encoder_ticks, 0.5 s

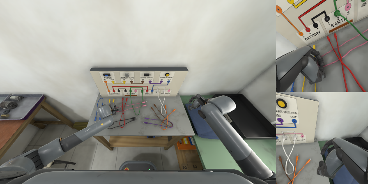R joints -17 45 -1 129 27 -69 67, 474 -349 167, 13 36 -93, 82 -57 -11, 10, tips 17 28 108, 26 65 109, 6 44 75, -13 40 67. L joints 11 45 -50 102 4 -56 80, 517 195 -1, -1 -13 -99, -96 -26 4, 0, tips 17 -38 108, 24 -51 109, 6 -45 63, -14 -42 57. Torso joints 747. Base. Head 0 49. Camera 128 0 699, 66 0 -75, 0 -100 0
1850,2557,2042,3518,2352,1261,2810,10,17,28,108,26,65,109,6,44,75,-13,40,67,2168,2557,1476,3208,2088,1405,2960,0,17,-38,108,24,-51,109,6,-45,63,-14,-42,57,747,0,0,2048,2049,2602

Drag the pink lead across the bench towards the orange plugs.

1850,2557,2041,3518,2352,1261,2810,11,17,27,108,26,65,109,6,44,75,-13,40,67,2172,2597,1512,3305,2139,1333,2936,0,18,-42,107,24,-47,107,6,-45,64,-14,-42,58,747,0,0,2048,2051,2603
